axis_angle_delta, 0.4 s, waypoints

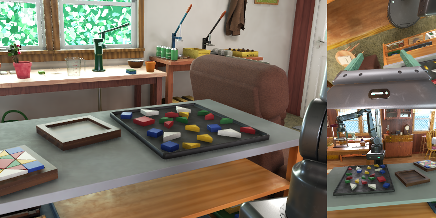R 264 -399 1152, 0 0 -100, 0 100 0, 110. Base. Camera -418 468 1278, 92 -28 -26, -28 -96 2

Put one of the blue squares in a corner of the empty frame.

position: -0.4 0.2 0.2; rotation: -0.15 -0.99 0.01 0.3
base: 1.2 0.1 1.1
